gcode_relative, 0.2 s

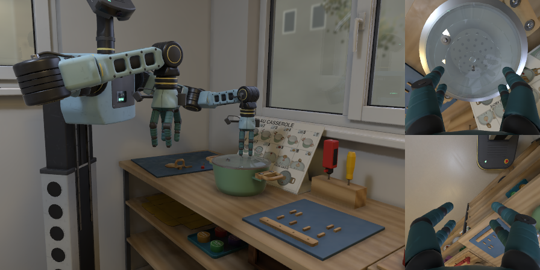R 354 -279 289, 0 0 -100, 0 100 0, 65, tips 19 -41 131, 19 40 131, -19 40 131, -19 -40 131. L 549 202 173, 0 -1 -100, -1 100 -1, 102, tips 19 61 133, 19 -58 133, -19 -58 133, -19 58 133. Base. Camera 602 -1122 446, -17 97 -16, 98 18 1

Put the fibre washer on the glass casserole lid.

T2 G91 G1 X0.0 Y0.0 Z0.0 A0.0 B0.0 C0.0 S111.7
